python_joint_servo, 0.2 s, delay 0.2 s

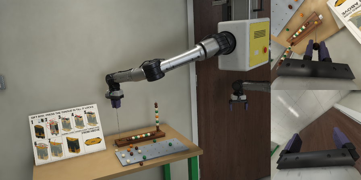R joints -41 4 -5 131 0 -89 58, 140 -220 850, 0 0 -100, 78 62 0, 94. L joints 61 58 -69 61 79 -79 -74, 558 564 1022, 0 0 -100, 96 27 0, 19. Torso joints 502. Base. Camera -705 1537 1503, 72 -65 -24, -69 -72 -9
right.servo_j([-0.720, 0.068, -0.088, 2.279, -0.004, -1.554, 1.010])
right.gripper.move(0.094)
left.servo_j([1.063, 1.018, -1.207, 1.062, 1.381, -1.380, -1.284])
left.gripper.move(0.019)
torso.move(0.502)
base.move(0.000, 0.000, 0.000)

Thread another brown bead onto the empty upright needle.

left.servo_j([1.032, 0.993, -1.206, 1.019, 1.376, -1.340, -1.303])
left.gripper.move(0.015)
